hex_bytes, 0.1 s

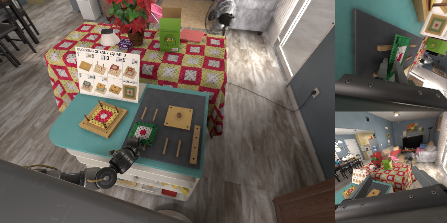R 520 182 210, -25 7 97, 96 -6 26, 110. L -148 752 391, 17 63 76, 13 -78 61, 19. Base. Camera 1584, 0 79 62, 100 0 0

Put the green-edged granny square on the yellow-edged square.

8008008008008008000007FC808801800800800FFF800800800
